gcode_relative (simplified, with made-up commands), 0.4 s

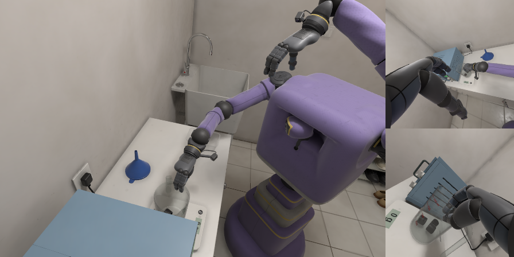R 716 -77 147, 43 25 -87, 75 45 49, 0, tips 17 33 105, 26 47 106, 7 47 106. L 411 -50 555, 0 0 -100, -100 0 0, 83, tips 17 11 104, 26 -92 107, 7 -92 107. Camera 965 315 775, -45 -65 -61, -85 52 8

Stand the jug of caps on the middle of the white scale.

T1 G91 G1 X1.0 Y0.0 Z-2.3
